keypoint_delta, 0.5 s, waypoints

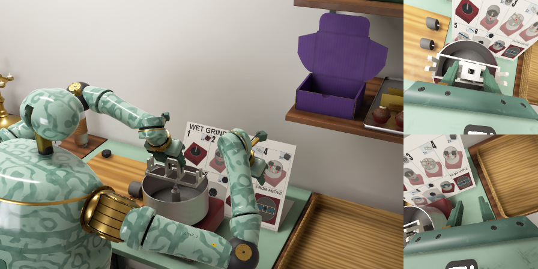R 145 844 1242, 33 82 46, 81 0 -59, 36. L -101 850 1354, 25 84 49, 90 -1 -44, 52. Base. Camera 1133, -1 49 87, 100 2 0

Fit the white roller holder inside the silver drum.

R500500500 L499552496492500505511499497 B500500500
